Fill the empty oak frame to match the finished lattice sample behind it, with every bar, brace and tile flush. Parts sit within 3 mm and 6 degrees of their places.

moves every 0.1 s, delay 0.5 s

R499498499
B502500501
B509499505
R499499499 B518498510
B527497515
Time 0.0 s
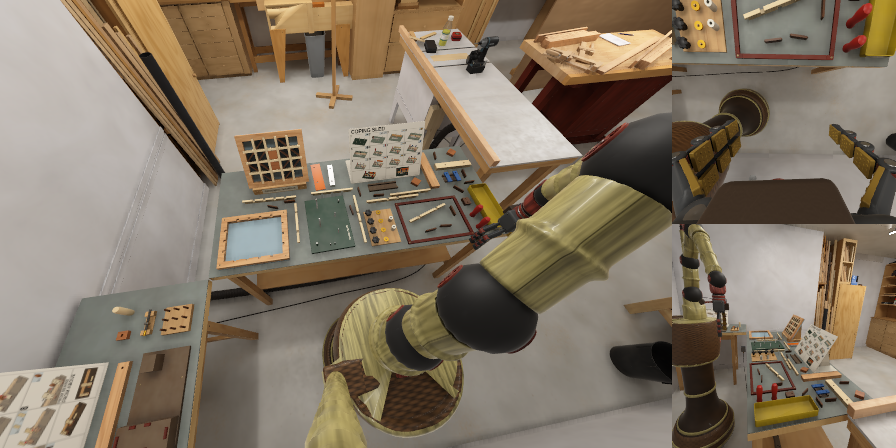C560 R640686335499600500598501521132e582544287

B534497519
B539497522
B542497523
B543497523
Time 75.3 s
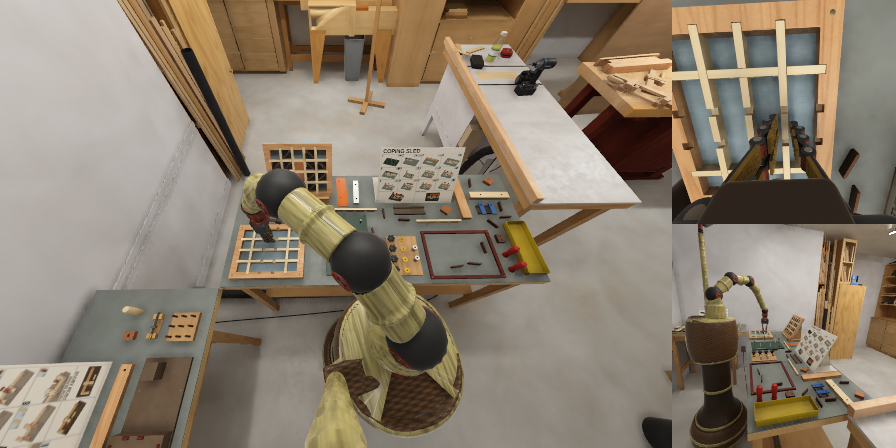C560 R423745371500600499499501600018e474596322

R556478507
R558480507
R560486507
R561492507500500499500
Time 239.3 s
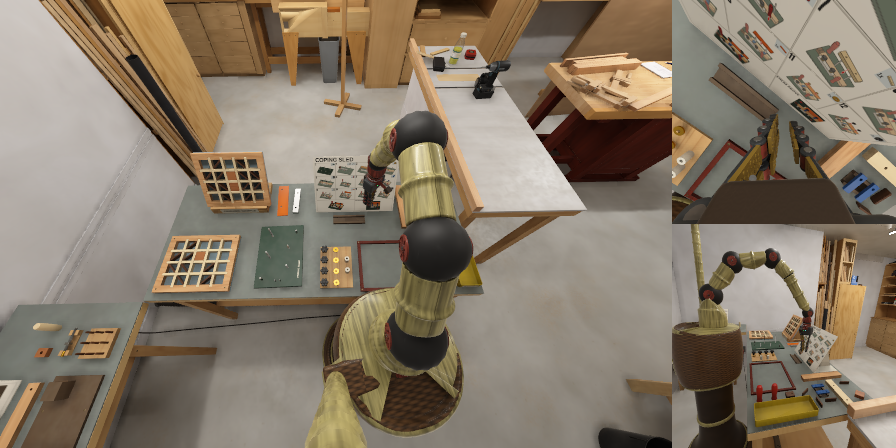C560 R541730409500600500573500569017e541580340

hold
hold
R509497498500503500500
R520495497500506500500
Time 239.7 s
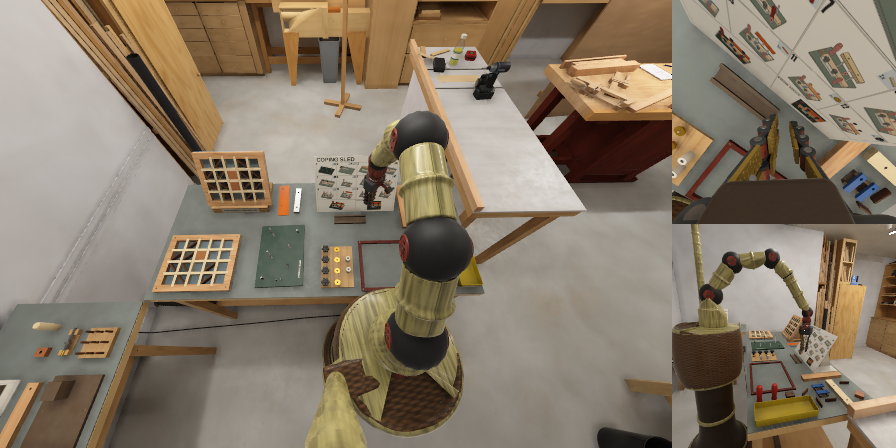C560 R543730410500600500573500569017e543580341

R534492497500510500500
R544491499500514500500
R553489502500517500500
R556489505500519500500
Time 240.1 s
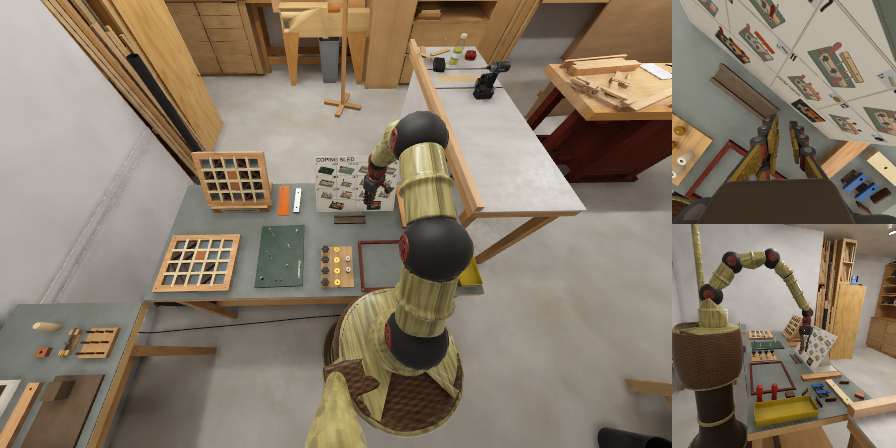C560 R544730409500600500573500568017e544580341

R556488510500520500500
R554488515500521500500
R552487520500521499500
R549489523500521499500
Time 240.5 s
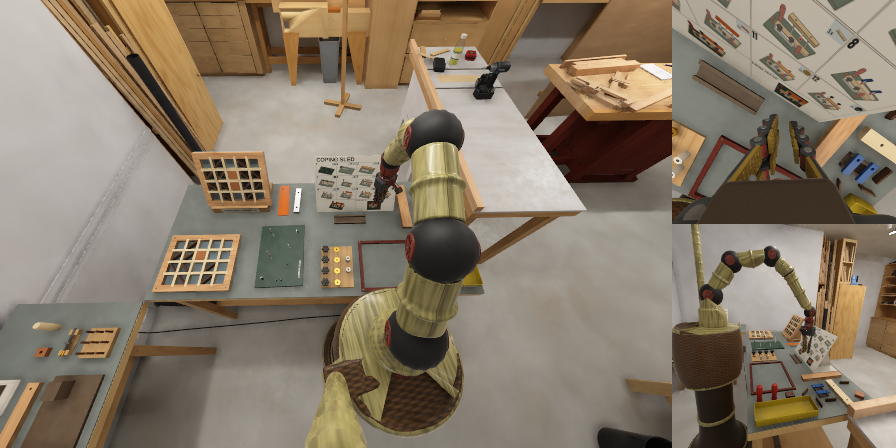C560 R560727409500600500584500554017e552578340

R545492529500521499500
R542499533501520499500
R538510536501519499500
R534521537501519499500
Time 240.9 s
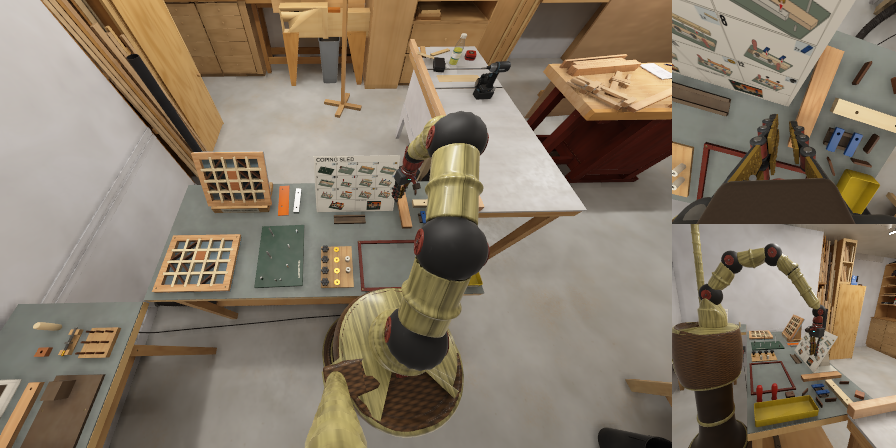C560 R582723415499600500596501527017e564581340

R529528538500518499500
R524530537501515499500
R518527533501512499500
R514522527502510500500
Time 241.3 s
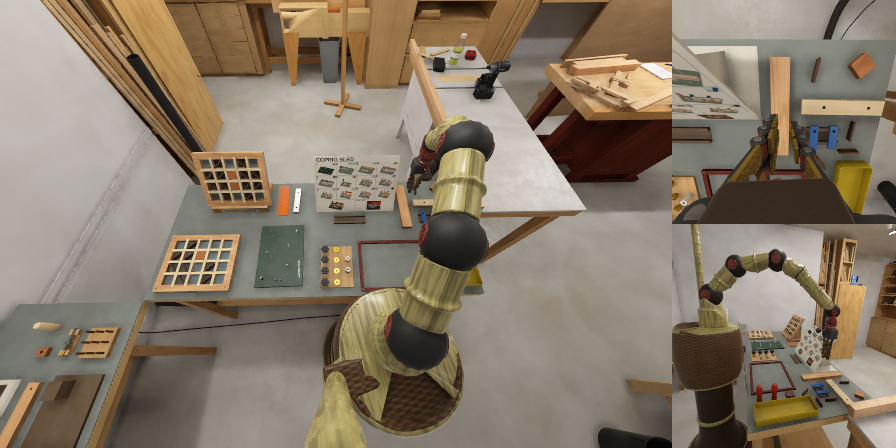C560 R599723429499600500600501499017e573592346

R509514520502508500500
R506509512502505499500
R501505506501503499500
R499504501
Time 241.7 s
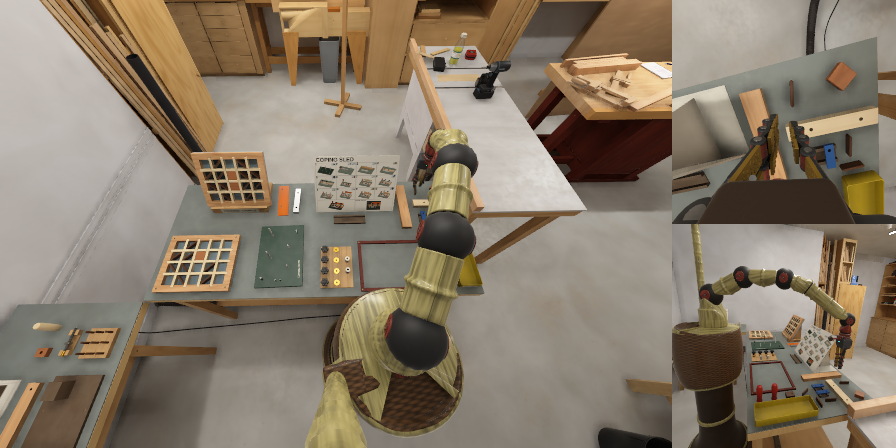C561 R610735443500600499597500477017e578617354

hold
hold
hold
hold
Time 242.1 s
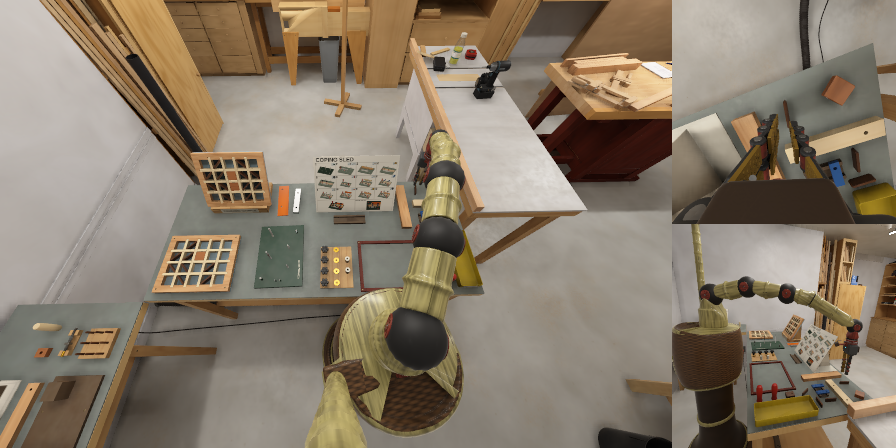C561 R613740450500600499595500469017e580631357

hold
R498498497
R498497496
R498497496
hold
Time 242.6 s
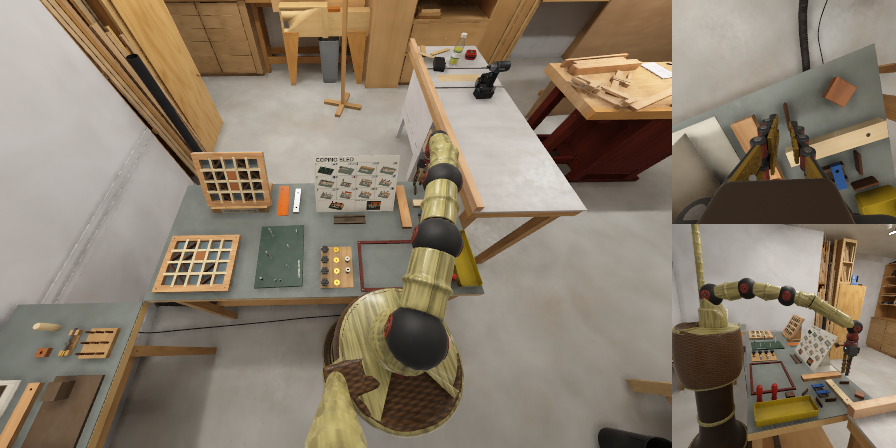C560 R613741450500600500595500469017e580632357

hold
hold
R501505496501494500500
R503513495501489500500
R503519494500488500500
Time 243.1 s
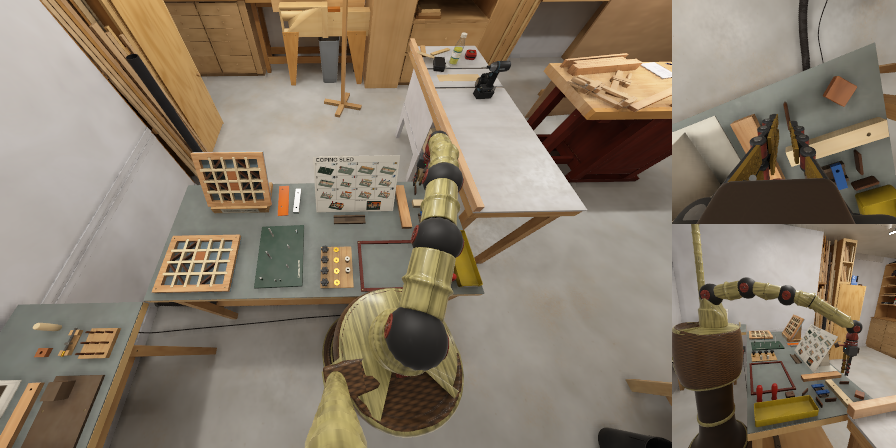C560 R613741450500600500595500469017e580632357

R502518496500492500500
R500516497500496500500
R499514498
R498510497
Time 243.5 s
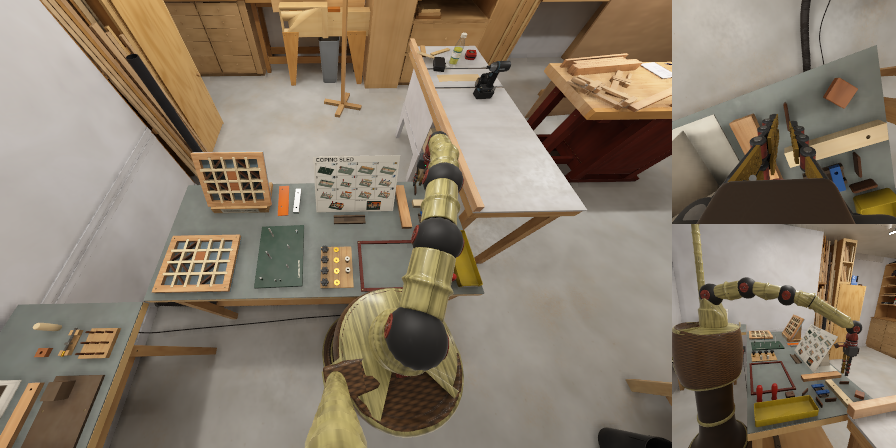C560 R614745449500600500598501478017e580633357

R498506497
R499501497
hold
hold
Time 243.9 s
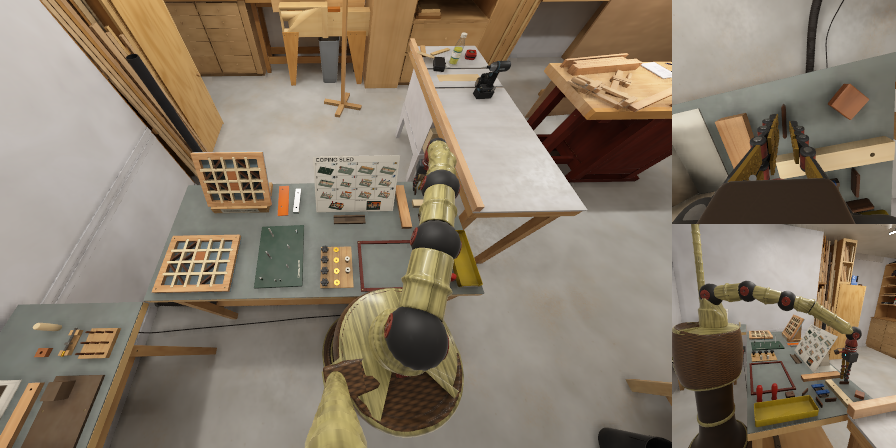C561 R615751449499600500599501483017e581641357

hold
hold
R498497497500500499483
hold
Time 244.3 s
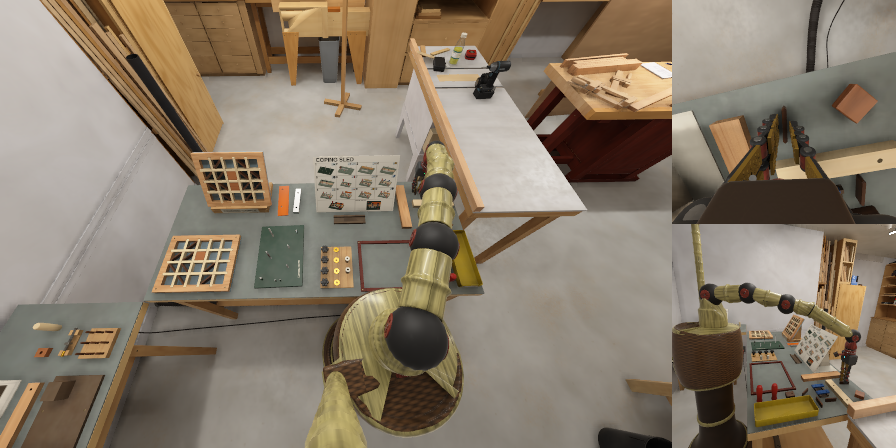C561 R615754449499600500599501483017e581644357

hold
hold
hold
hold
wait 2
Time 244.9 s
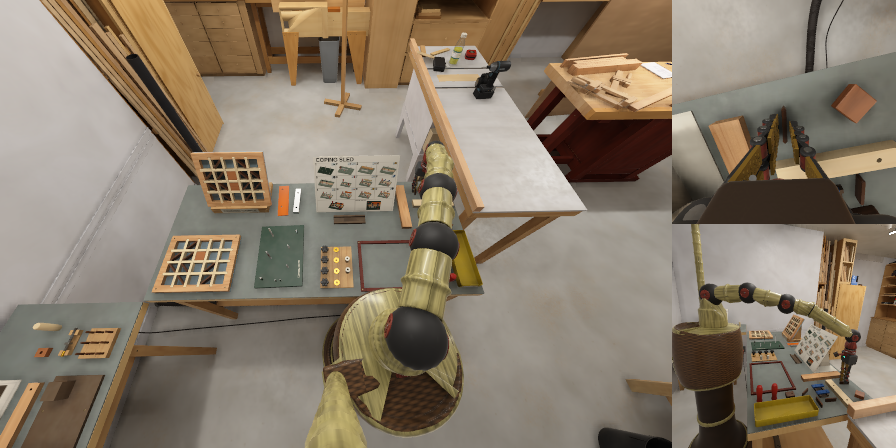C561 R614754449500600500599500483017e580643357

R499493497
R499484497
R498471496
R495460492
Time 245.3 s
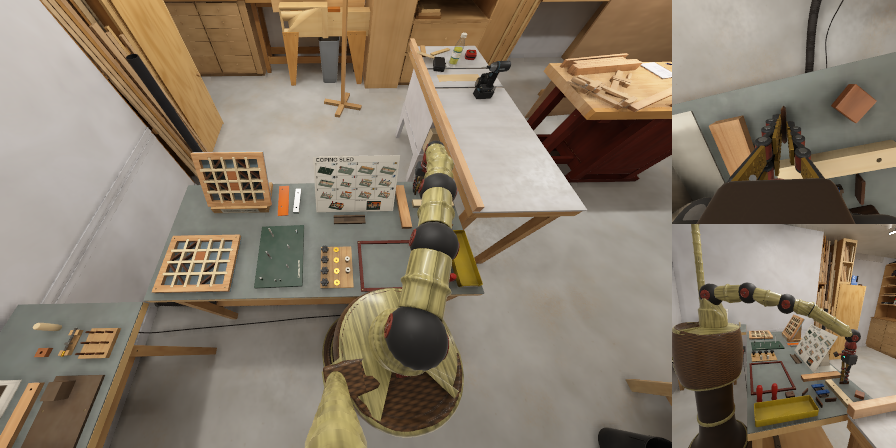C560 R615754449500600500599500483008e580643357

R489457485
R481461475500501501500
R474469465500502501500
R470472460499503500500
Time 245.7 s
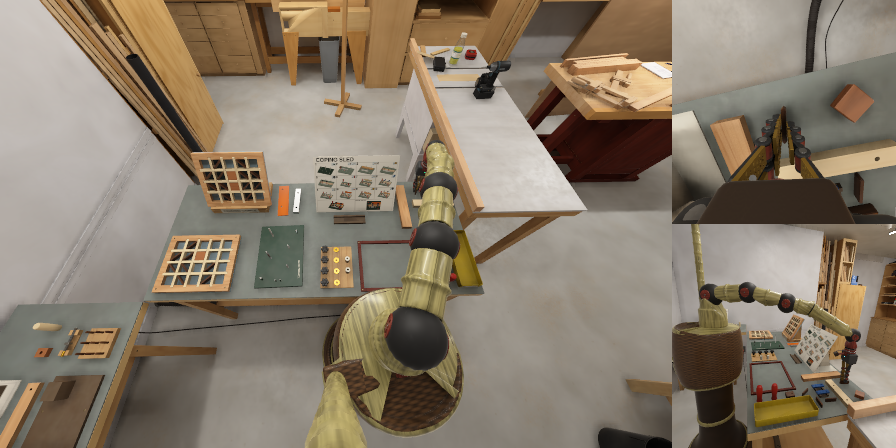C561 R614749448500600500599500483007e580637357

R467474458499503500500
R465476458499503501500
R463478457498503501500
R462482457498504501500
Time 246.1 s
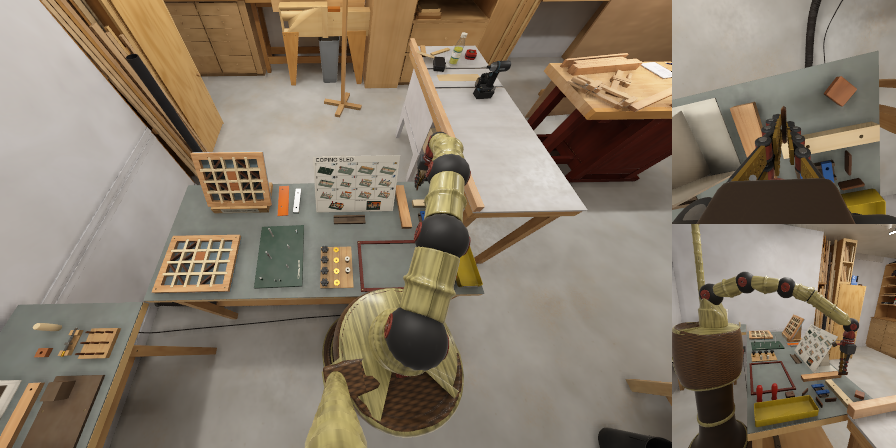C561 R609736442500600501598500482007e577611353

R460487457499504501500
R459493457499504501500
R458497457499503500500
R456499458499503500500
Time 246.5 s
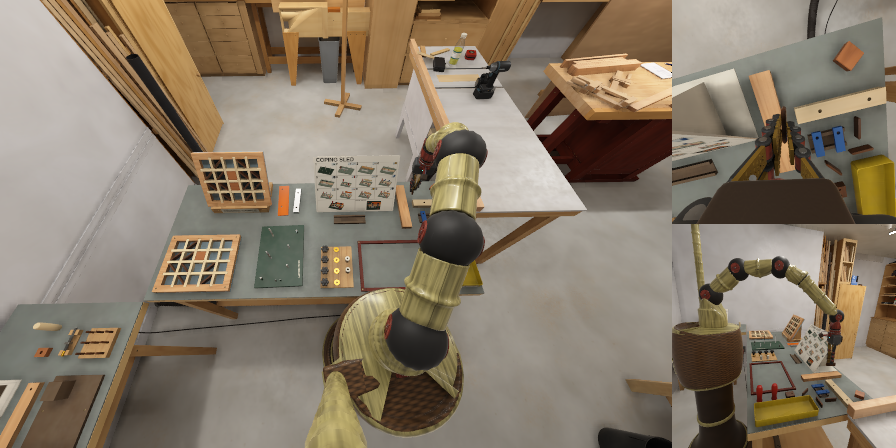C560 R597726426500600502598500478007e570589344

R455500459499503501500
R455499460499504501500
R455500461499504501500
R454499462499504501500
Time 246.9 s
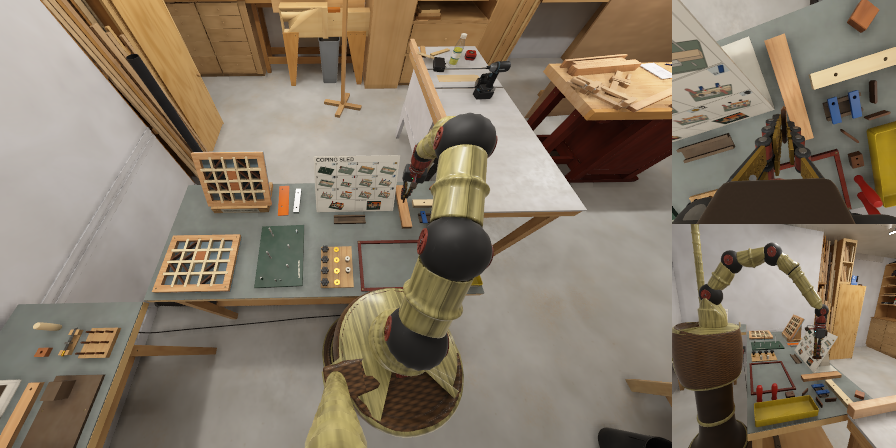C560 R581722410500600501596500473007e562576336

R453499463499503501500
R452499464500503501500
R452500465500504501500
R451500466500504501500
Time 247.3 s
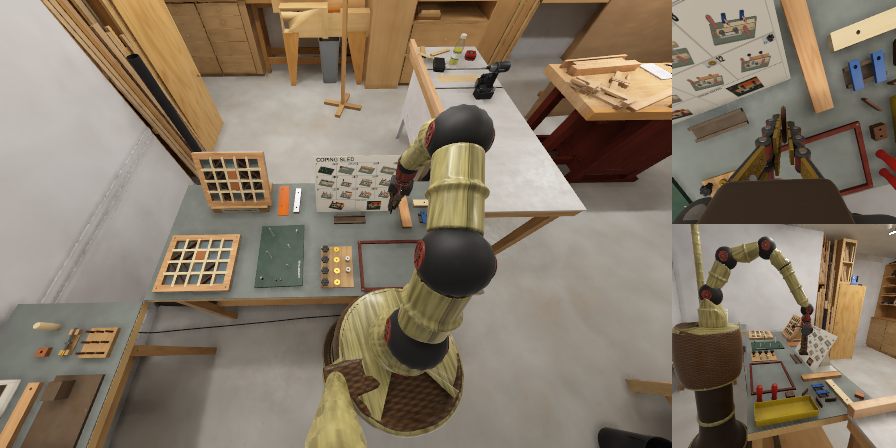C560 R563722394500600501595500468007e553568329

R450500468499504501500
R450499469499503501500
R449499470499503501500
R449499472500504501500
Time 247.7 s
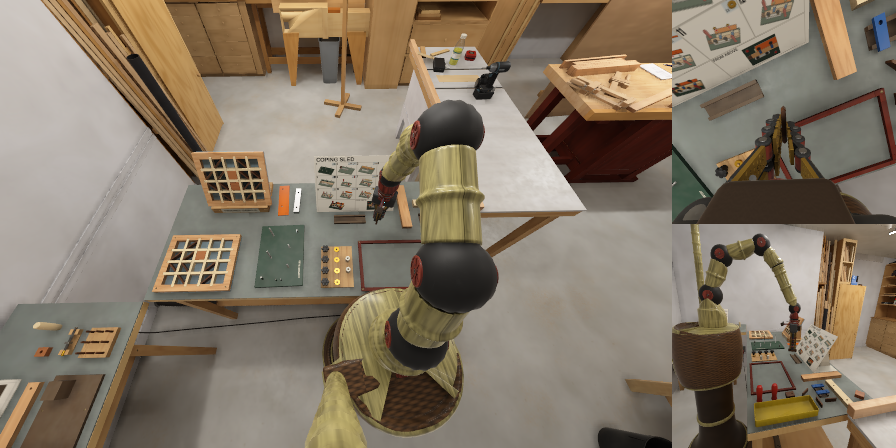C560 R542723378500600501593500463007e543563323

R448500472500504501500
R447500474500504502500
R447500474499504502500
R447499476499504502500
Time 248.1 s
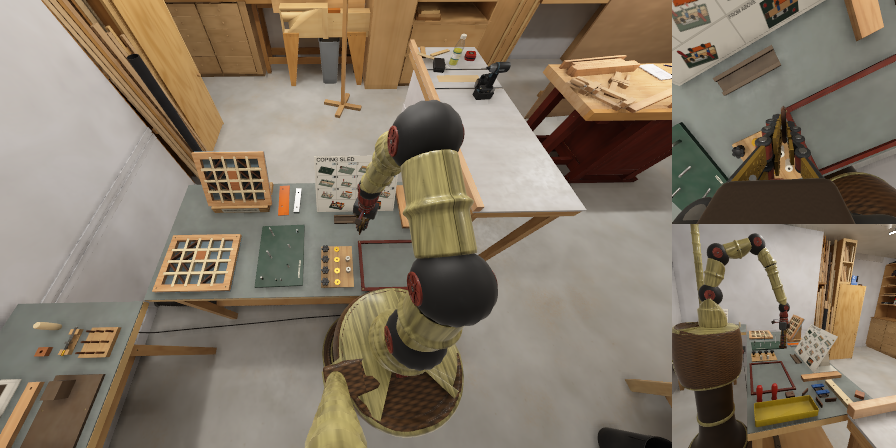C560 R522723366501600500591500459007e531561318

R446499478499503501500
R445499480500503501500
R444499481500504501500
R444499482500504502500
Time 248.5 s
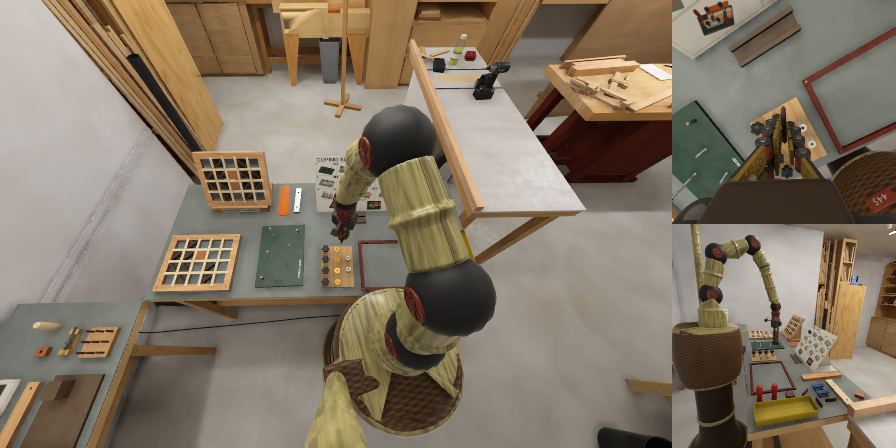C560 R504723357501600501589500454007e519560313

R444499483499504502500
R444499483499503502500
R443499486499504501500
R442499487500503501500
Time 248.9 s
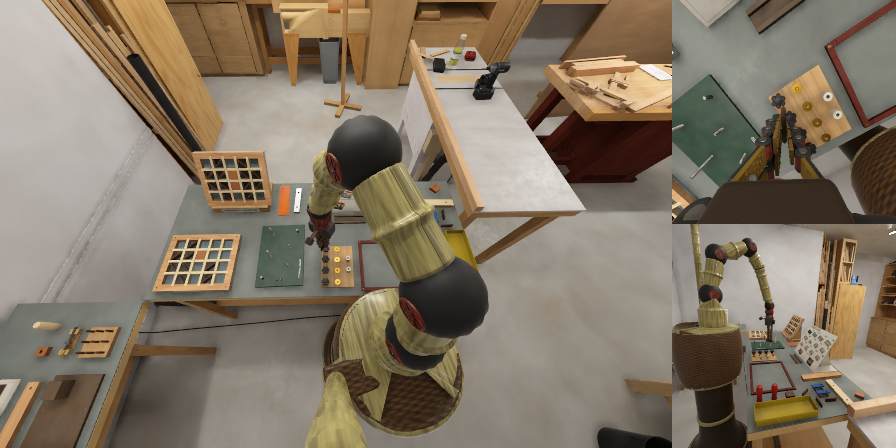C560 R482724349501600501587499450007e506561308

R442499488500504501500
R442498489500504502500
R442498491500504502500
R442499492500503502500
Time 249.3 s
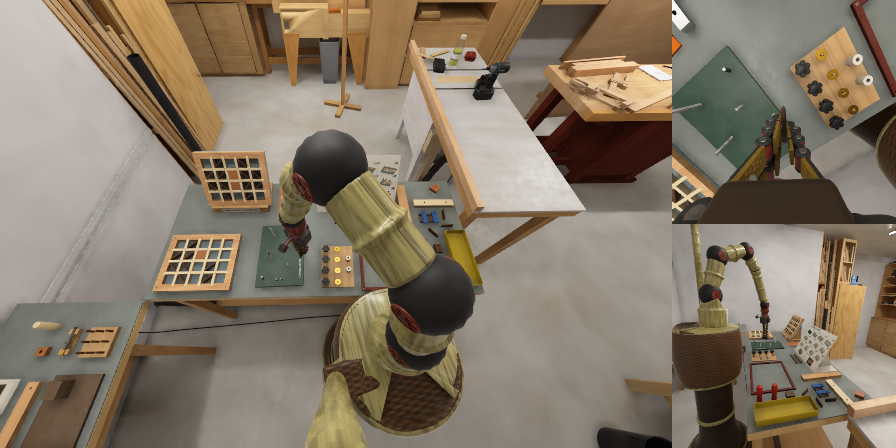C560 R460724342500600500584500445007e495564304

R442499493500503501500
R442499494499503501500
R442500495500503501500
R443504496500504501500
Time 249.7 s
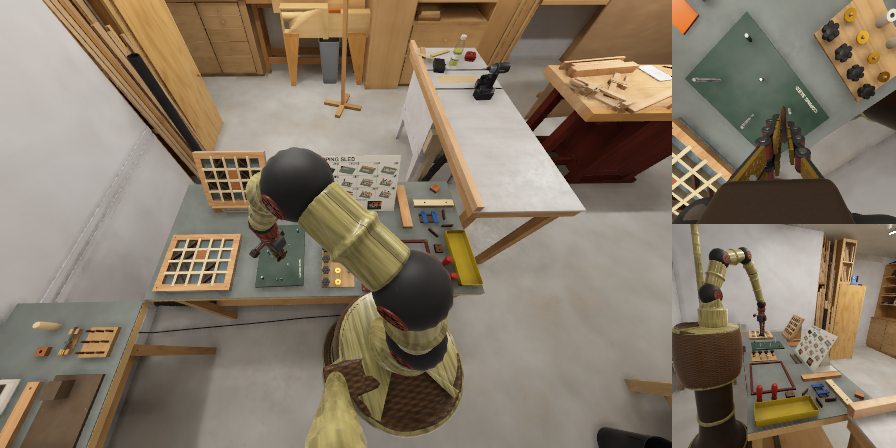C560 R437724338501600500581500441007e483569300

R445510497500504501500
R447517498500503502500
R449522499500503502500
R451524500500503502500
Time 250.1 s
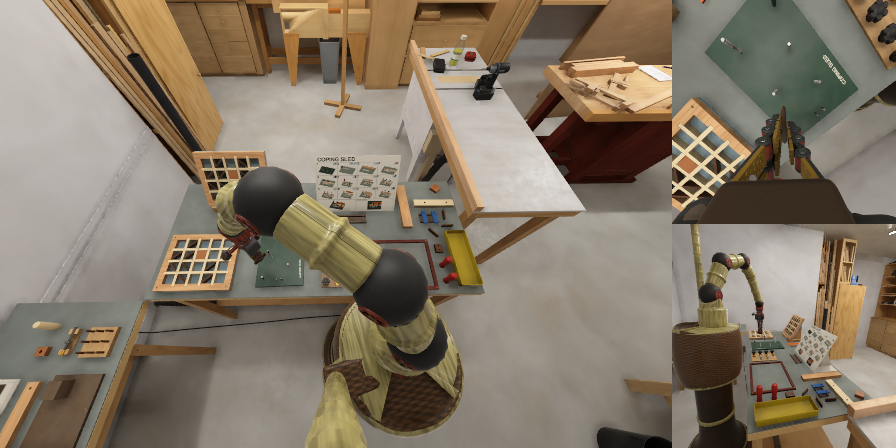C560 R414725335501600500578499437007e472577298

R454523501
R461520501501502501500
R469515500501502501500
R478510501
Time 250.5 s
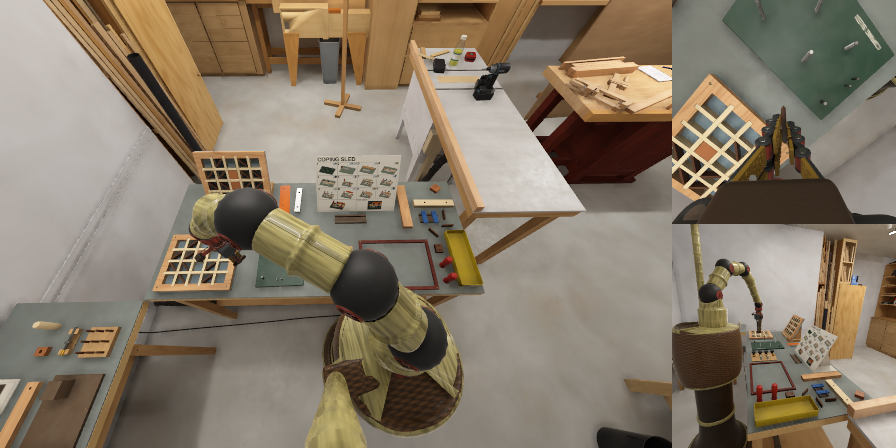C560 R389732335501600500574499433007e460592298

R486506501500501502500
R494504500
R499503499
R502502499
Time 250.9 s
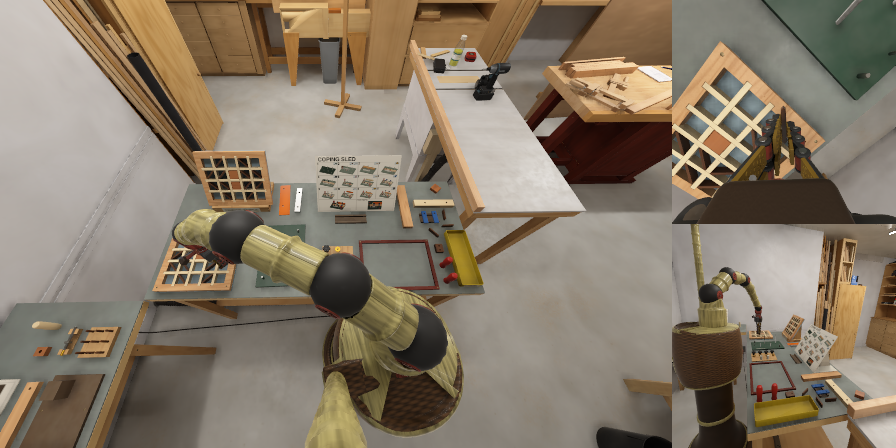C560 R374740335501600500573499431007e451609298

hold
hold
hold
hold
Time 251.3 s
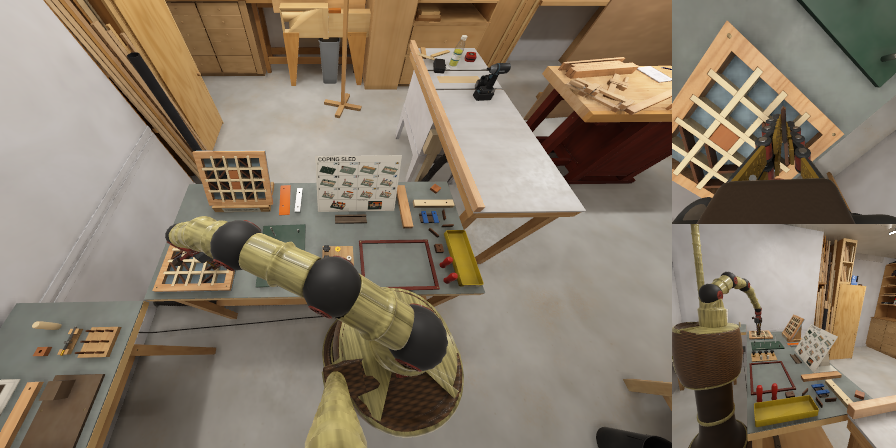C560 R368743335499600500572500430007e449614299

R503498500
R504498501
R504498501
hold
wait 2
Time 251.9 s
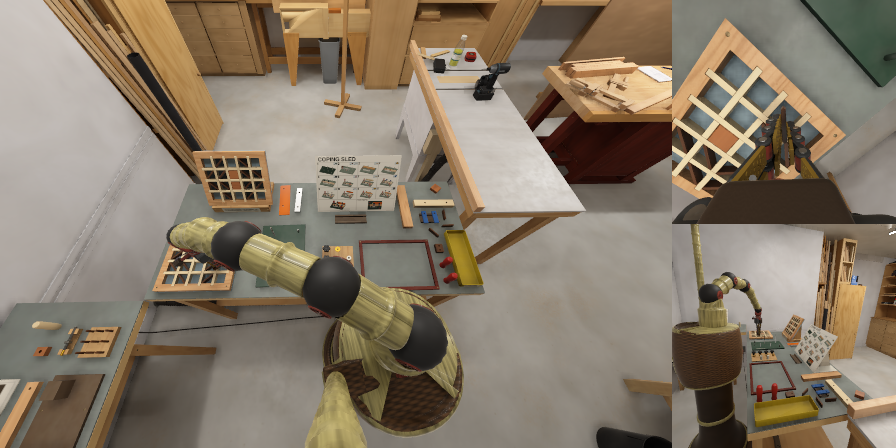C560 R369744336499600500572500430007e449615299

R504501500
R506504501501500500500
R505505501
R503504500
R502504499
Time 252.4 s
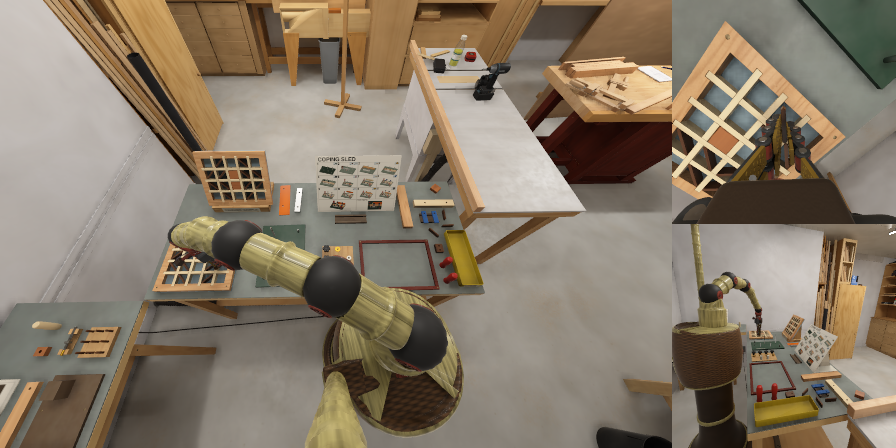C560 R369744336499600500572500430007e449614299

R502506498
R502507499
R502506499
Re492509504
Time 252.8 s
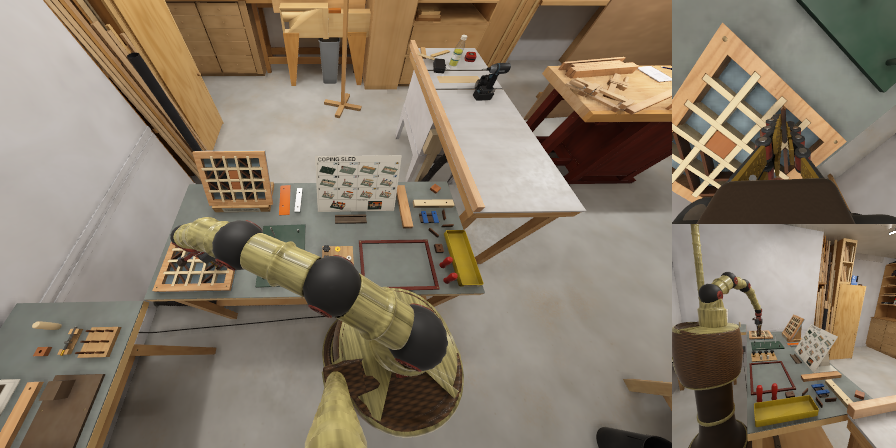C560 R370746337500600500572501430007e449615299

hold
hold
hold
R502498499500500500510
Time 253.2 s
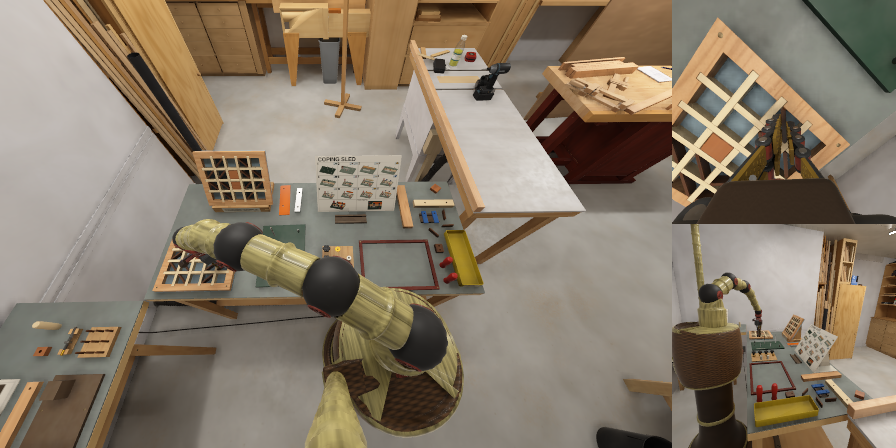C560 R370749336500600500572501430007e449618300

R502498499500500500507
hold
hold
hold
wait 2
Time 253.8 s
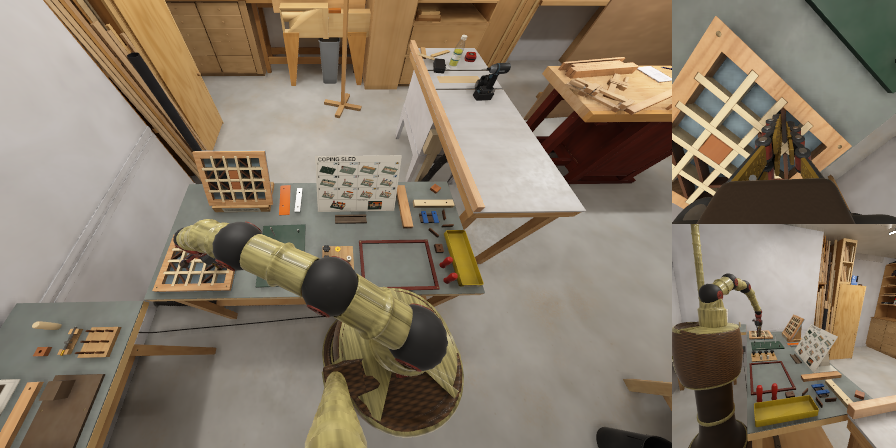C560 R370750336499600500572501430007e448617300

hold
R505490501
R510482503500500500540
R521473507
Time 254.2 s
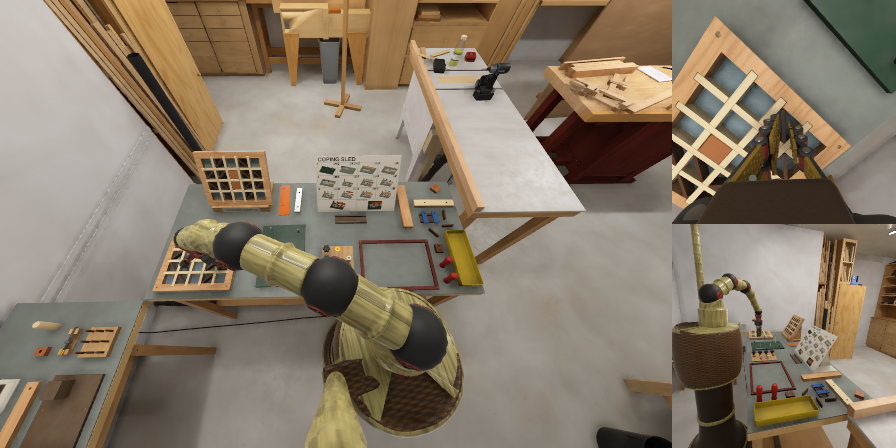C560 R370750336500600500572501430014e448617300

R533470510
R542467514
R547467516
R551469518
R552472519500501499500
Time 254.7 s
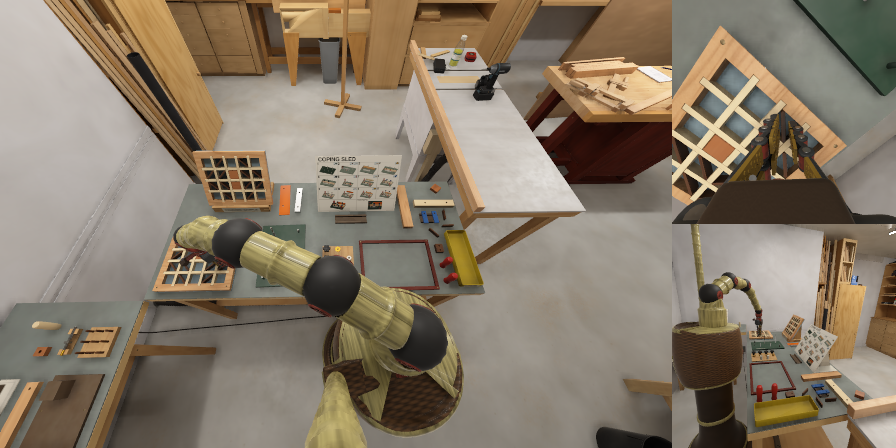C560 R374745338500600500572501430015e451610300

R554480519
R556488520
R558494521
R558496521
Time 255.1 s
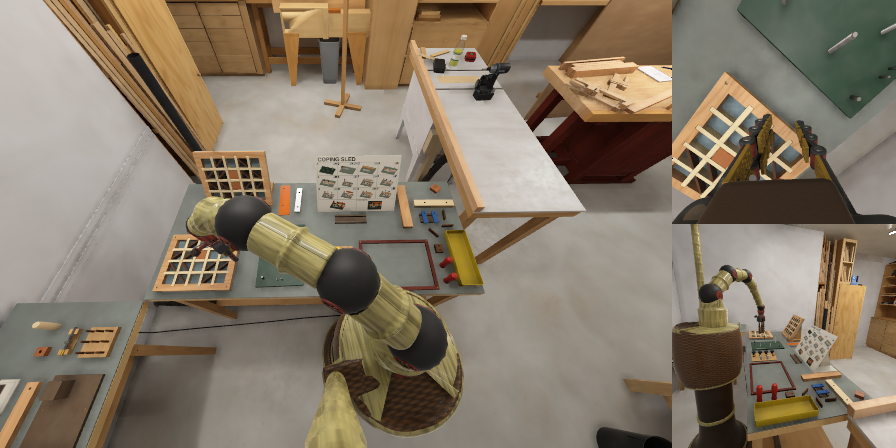C560 R391732344499600501572501430046e461592304

R558496521
R558496521
R558496521
R558497520
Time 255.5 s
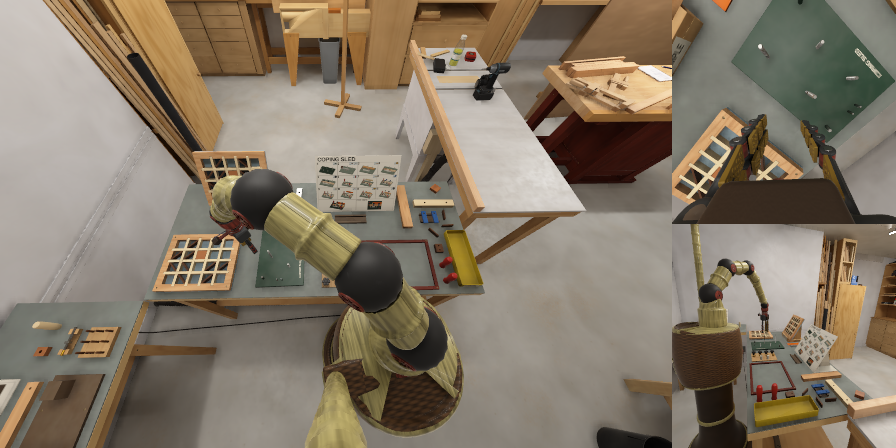C560 R413727352499600501571501430054e473581308

R558496521500501499500
R558497521
R558496521
R558497520
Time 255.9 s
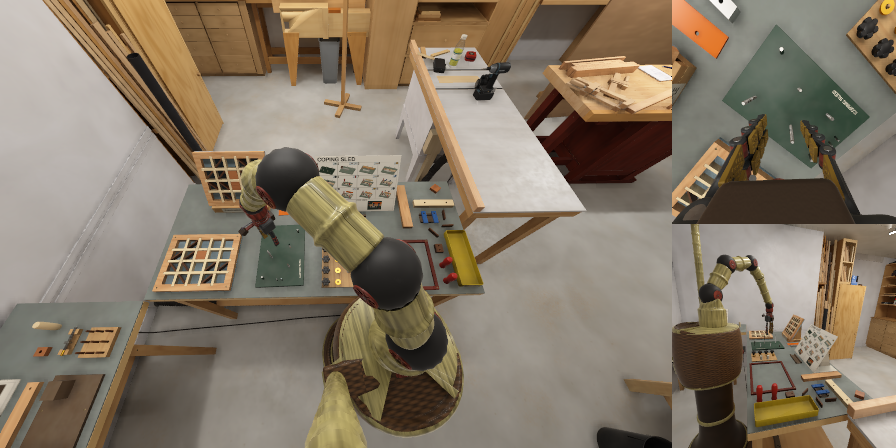C560 R435726361499600500571501430054e484575313

R558498521
R558499521
R558501521
R557502521
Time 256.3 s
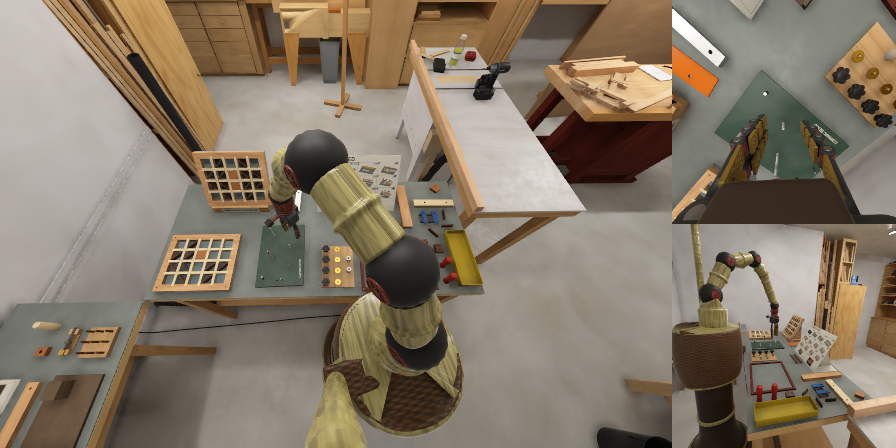C560 R461726370499600500570501429054e496571319

R556503520
R554504519501501498500
R547505516
R538504514
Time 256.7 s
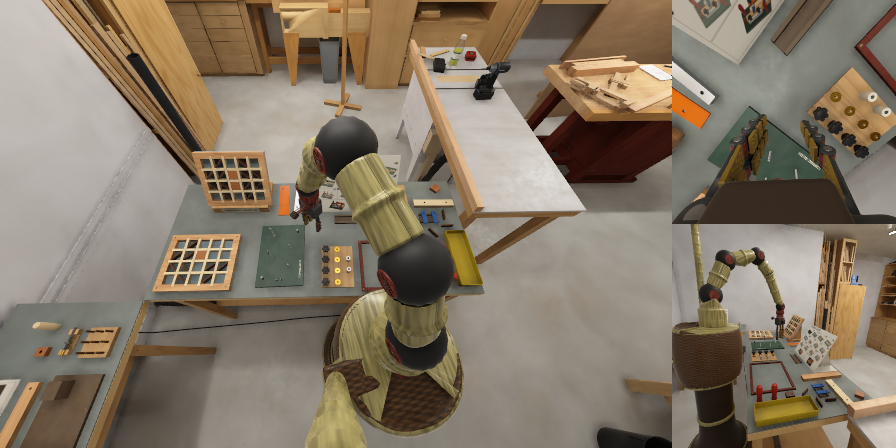C560 R483726378499600500571501429054e509570324

R528503510
R520501507
R511500503
R504499501500500500500
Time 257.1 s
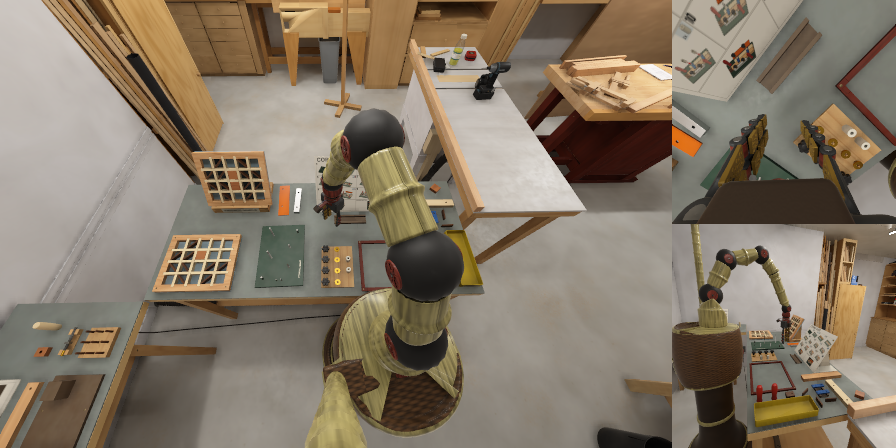C560 R501728385499600500570501428054e519571329

R501499499
hold
hold
R501498499
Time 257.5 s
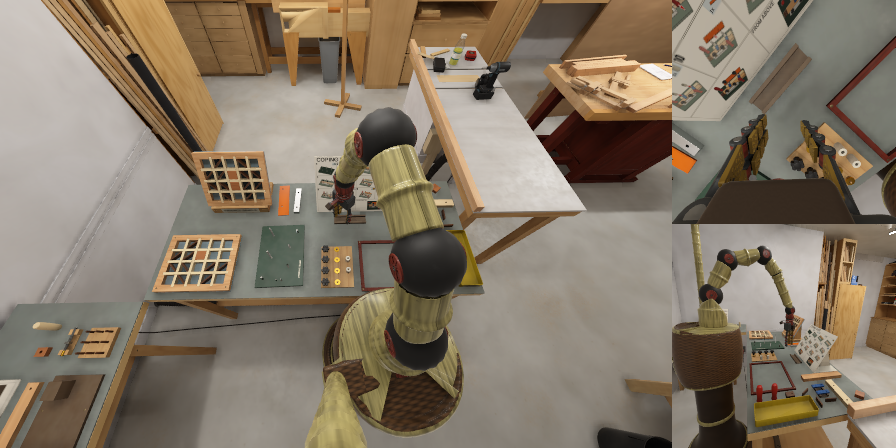C560 R510729388500600500570500428054e524572331

B500499500
B498493500
B495482500
B492468499
B490457499
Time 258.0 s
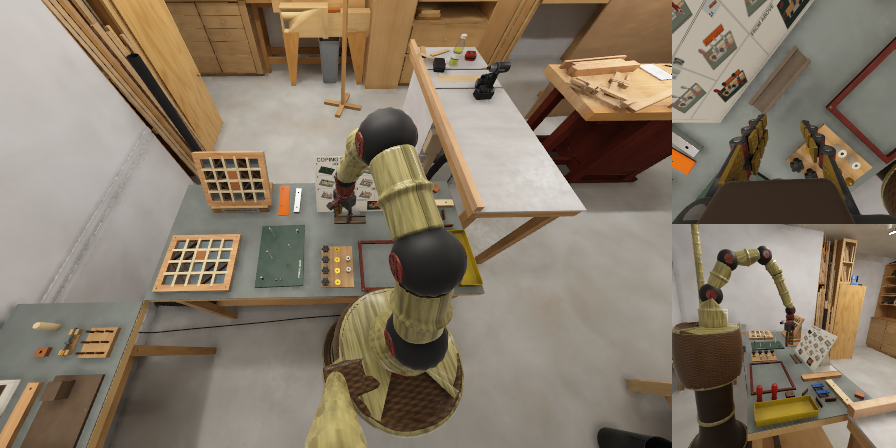C560 R510729388500600500570500429054e524572332

B488449499
B486445499
B486445499
B487449499
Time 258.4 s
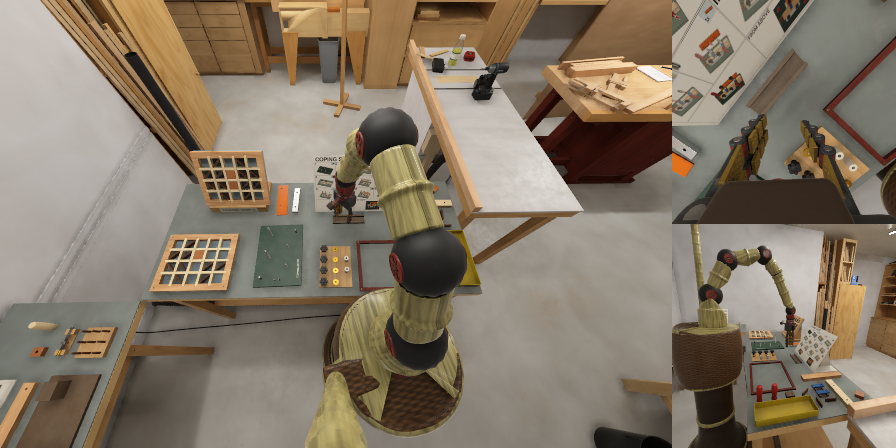C560 R512729388501600500570500429054e528572331

B490457499
B492468499
B495481499
hold
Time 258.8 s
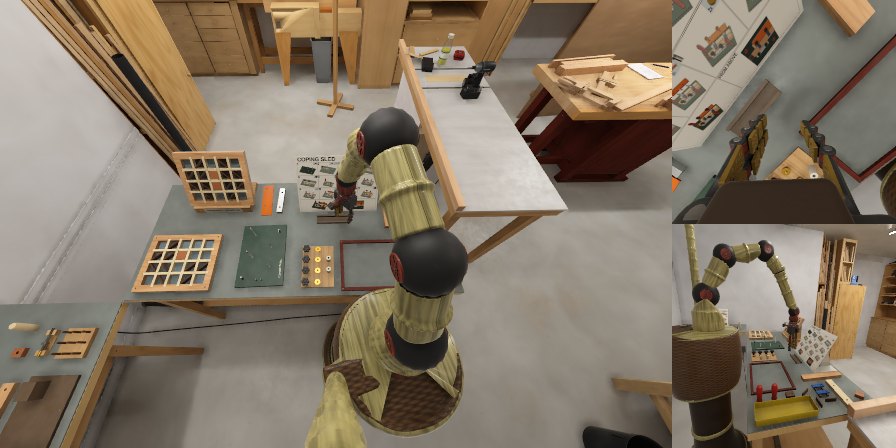C560 R510729388500600500570500428054e523572331

hold
hold
hold
hold
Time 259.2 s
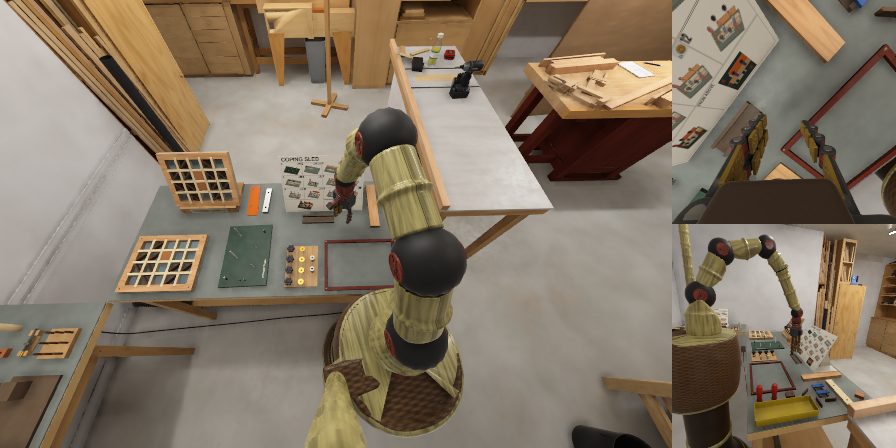C560 R508730388499600500570500429054e521572332

R510496504
R518495511
R527493519
R535491525
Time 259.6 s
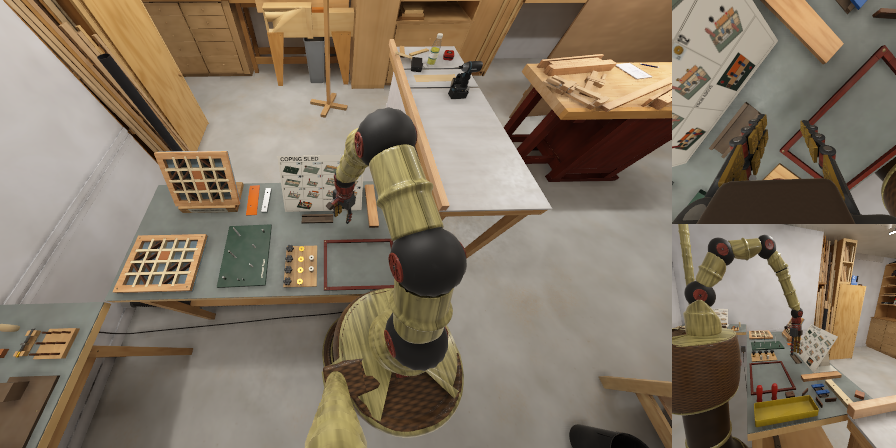C560 R510729388500600500570500429054e525572332

R541489530
R546488532
R548488533
R548488534
